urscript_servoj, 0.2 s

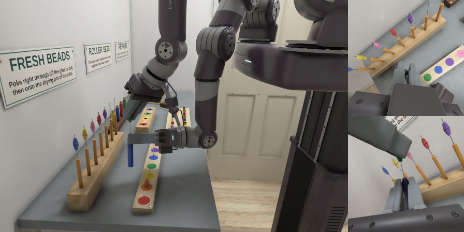R joints -49 82 49 53 33 -96 -152, 451 77 140, 96 28 4, 27 -86 -43, 14. L joints -19 43 23 115 -1 -35 -29, 463 48 205, 53 -19 -83, -68 -68 -27, 11. Torso joints 909. Base. Camera 323 651 421, 2 -94 -34, -100 -3 3
servoj([-0.8564, 1.4278, 0.8620, 0.9238, 0.5741, -1.6751, -2.6540]) # right
rq_move(217) # right
servoj([-0.3336, 0.7530, 0.3958, 1.9997, -0.0198, -0.6028, -0.5090]) # left
rq_move(225) # left
set_torso([0.909])
set_base([0.000, 0.000, 0.0000])

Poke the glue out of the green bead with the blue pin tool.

servoj([-0.8564, 1.4276, 0.8622, 0.9235, 0.5754, -1.6770, -2.6533]) # right
rq_move(255) # right
servoj([-0.3305, 0.7556, 0.3984, 1.9995, -0.0209, -0.6063, -0.5105]) # left
rq_move(255) # left
set_base([0.000, 0.000, -0.0002])
